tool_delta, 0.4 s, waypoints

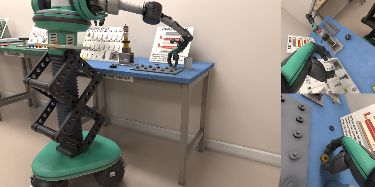R 219 278 1535, 0 100 0, -54 0 84, 32, tips 15 25 124, 23 71 125, 6 72 125, -10 40 65, -21 39 59. L -321 9 1818, 0 100 0, -79 0 61, 36, tips 15 -21 124, 24 -73 126, 6 -72 125, -10 -40 66, -21 -39 60. Base. Camera 1049, 0 30 95, 100 1 0

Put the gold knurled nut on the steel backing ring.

R500501505500500500489t500506500i500494500m500493500r500500501l500500501 L500500500500500500499t500500500r500500500l500500500 B500500500
